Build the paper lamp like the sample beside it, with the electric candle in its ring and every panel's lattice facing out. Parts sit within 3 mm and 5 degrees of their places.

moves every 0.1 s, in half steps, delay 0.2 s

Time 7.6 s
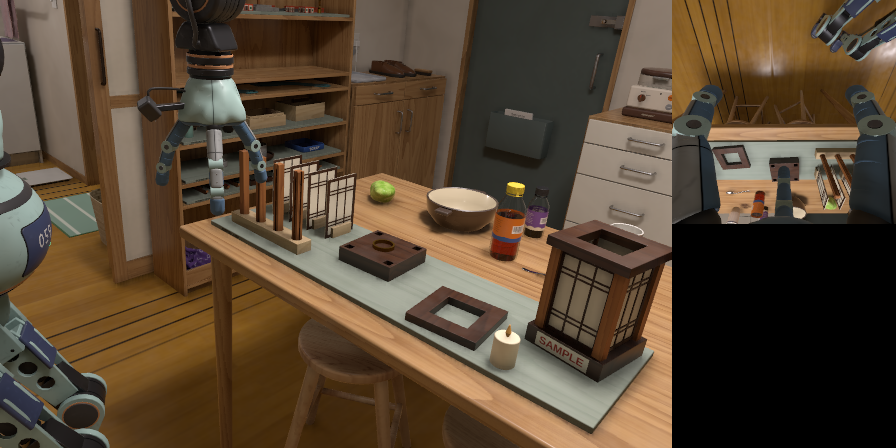C522 R459561433500600501475499597142t500418647i571541647m429541647e398440452

hold
B501498500
B505494500
B511488500
B516483500
B521477500
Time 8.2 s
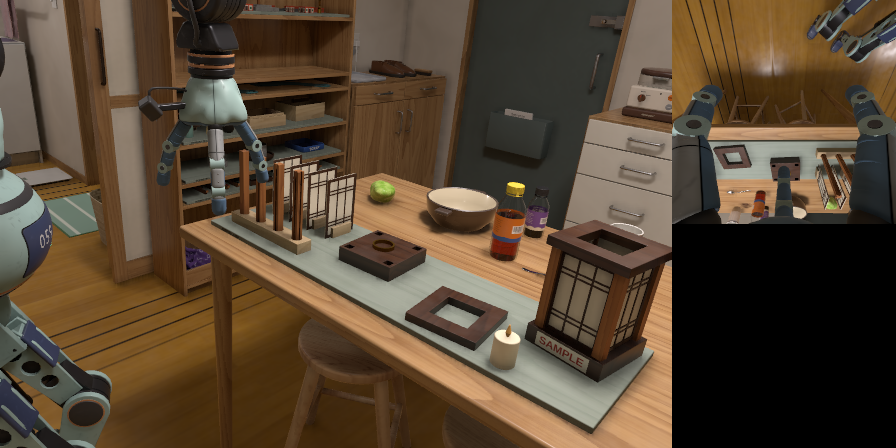C522 R460561432500600501475499597142t500418647i571541647m429541647e399440452

B525473501
B527470501
B530467501
B531464500
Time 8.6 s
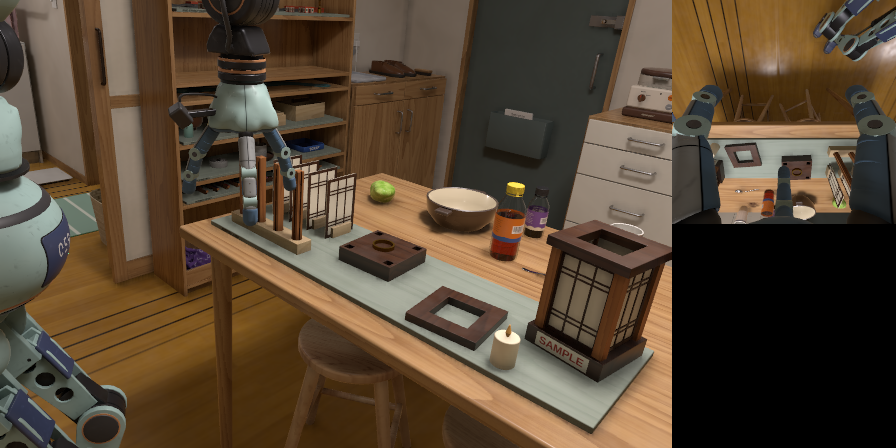C522 R471561426500600501475499597142t500418647i571541647m429541647e409440445

B531464500
B532465500
B530467501
B528470501
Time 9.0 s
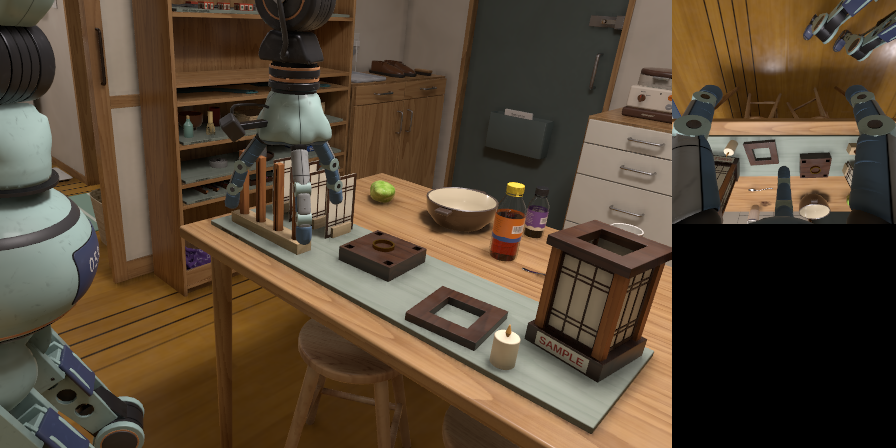C522 R488561415500600501475499597142t500418647i571541647m429541647e426440434

B525473500
B521477500
B516481500
B512486500
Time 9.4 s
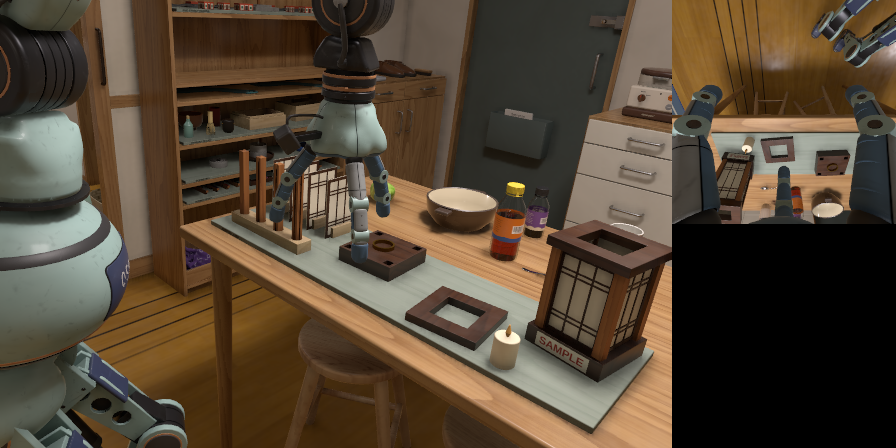C522 R505561404500600501475499597142t500418647i571541647m429541647e442440424

B507492500
hold
hold
hold
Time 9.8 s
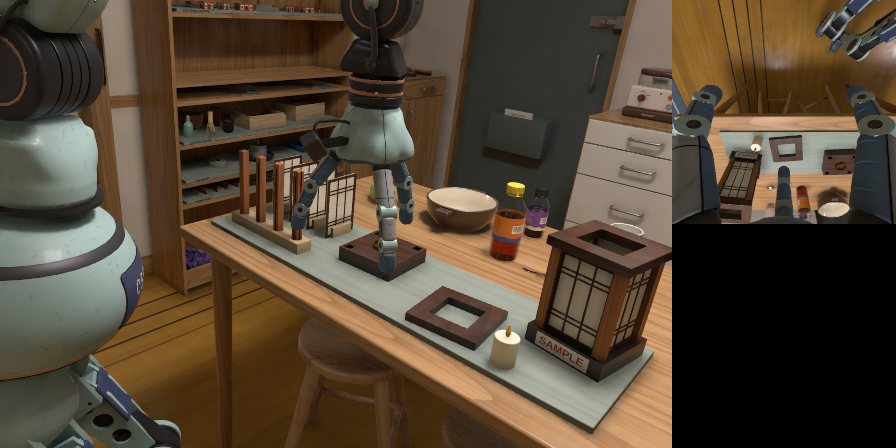C522 R511562400500600501475499597142t500418647i571541647m429541647e449440419

hold
hold
hold
hold
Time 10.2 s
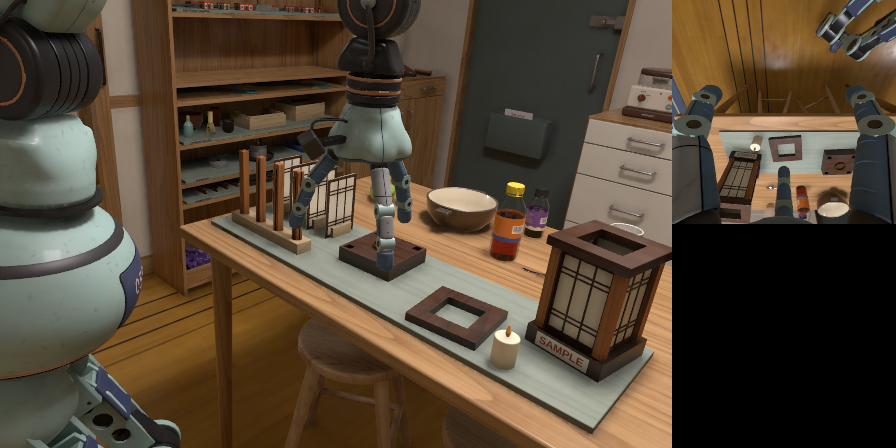C522 R510561400500600501475499597142t500418647i571541647m429541647e448440419

R509506504t500503500i497498500m503498500
R524516507500498500500t500512500i490494500m510494500
R544528515500494500500i490494500m510494500
R564540521500492500500t500510500i491495500m509495500
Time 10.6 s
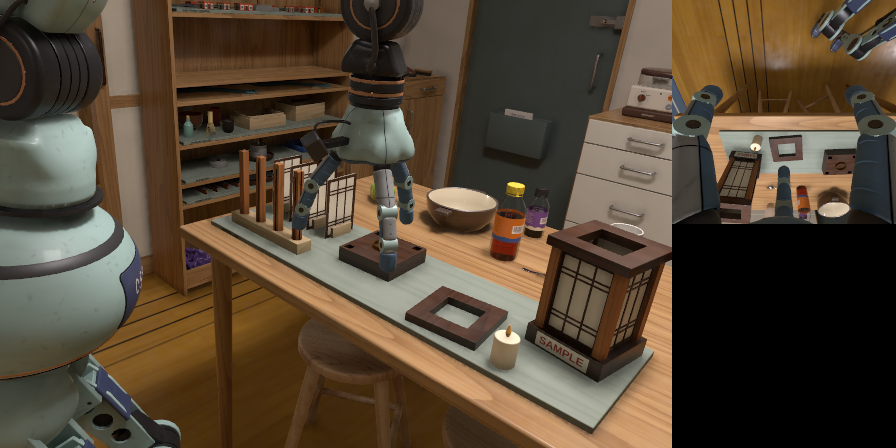C522 R511562401500600501474499597142t500420647i569540647m431540647e449440419

R579552526500488500500t500507499i491495499m509495499
R588558531500484498500t500506500i491495500m509495500
R593560534500482498500t500505500i490495500m509495500
R592560532500482498500t500506500i490494500m510494500
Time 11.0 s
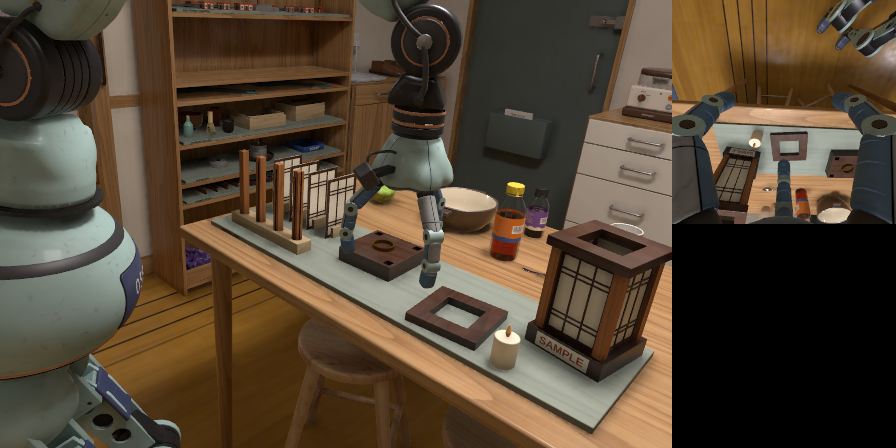C522 R523570405499600501469499595119t500432647i558533647m442533647e462448418

R592560532500482498500t500507500i490494500m510494500
R592560532500482498500t500508500i490494500m510494500
R592560532500482498500t500508500i490494500m510494500
R591560532500484498500t500508500i490494500m510494500
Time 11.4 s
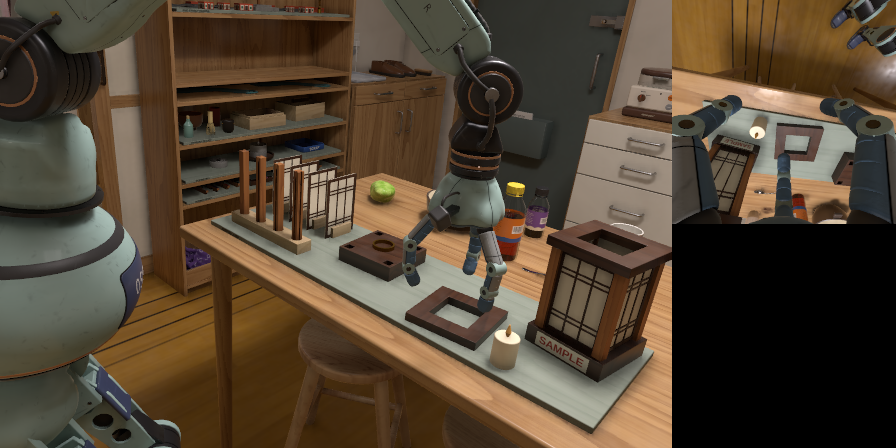C522 R543583412499600500456499590096t500440647i546527647m453527647e478464420

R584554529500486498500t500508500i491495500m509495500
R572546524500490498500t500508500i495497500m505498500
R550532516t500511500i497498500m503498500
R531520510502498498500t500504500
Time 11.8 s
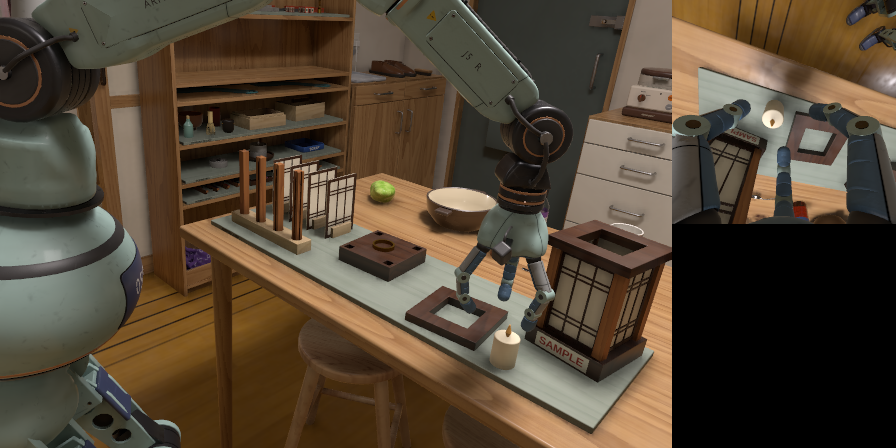C522 R564597420499600500445500583070t500451647i534520647m466520647e491484423

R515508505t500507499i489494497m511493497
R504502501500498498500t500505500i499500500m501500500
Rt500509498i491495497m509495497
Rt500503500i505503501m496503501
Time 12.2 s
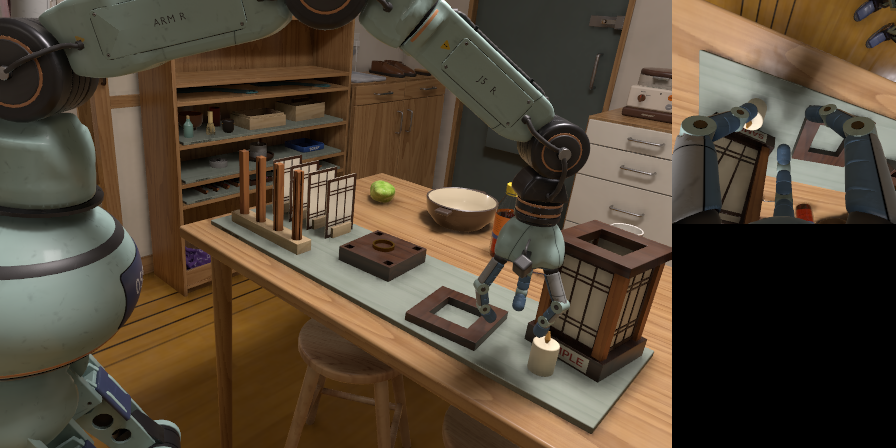C522 R570601422499600500443500582056t500459646i529516646m471516646e495494424

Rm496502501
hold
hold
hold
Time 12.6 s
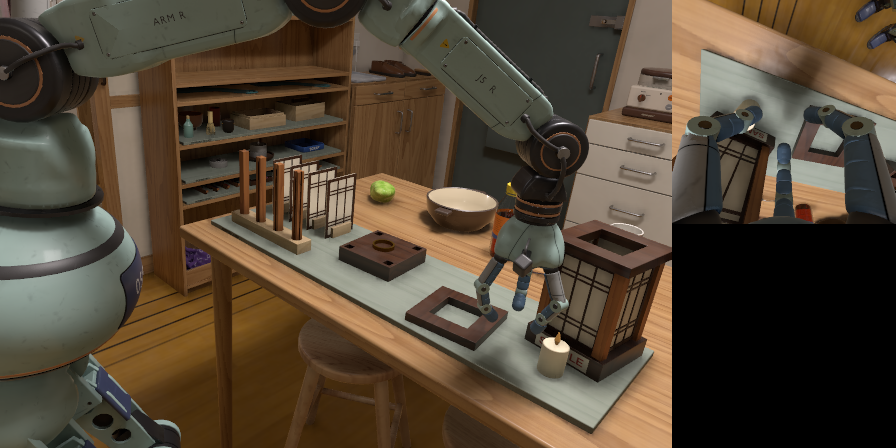C522 R570601422500600500443500582053t500464646i529517646m471517646e495494424

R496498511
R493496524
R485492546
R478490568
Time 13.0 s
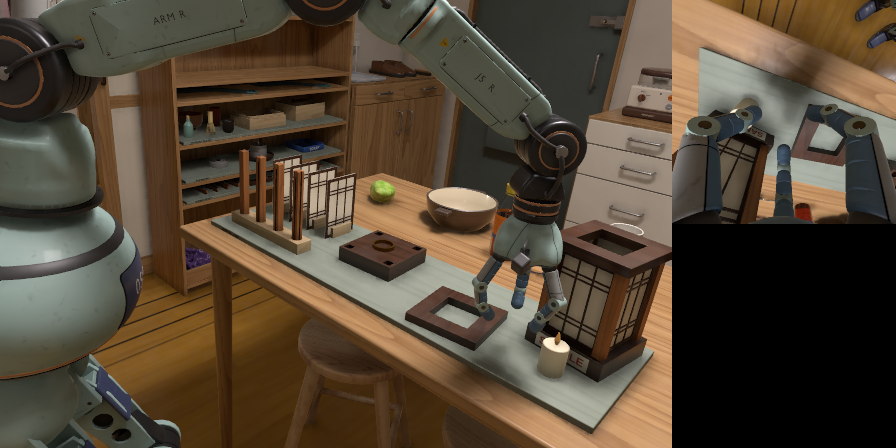C522 R570601423500600500443500582058t500463646i532519646m468518647e495493424

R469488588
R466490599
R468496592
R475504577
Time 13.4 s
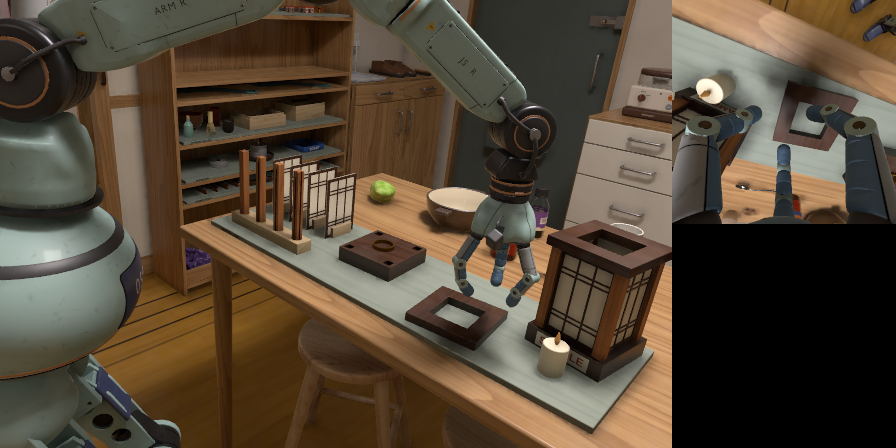C522 R564598439500600500443500582058t500463646i532519646m468518647e493488432

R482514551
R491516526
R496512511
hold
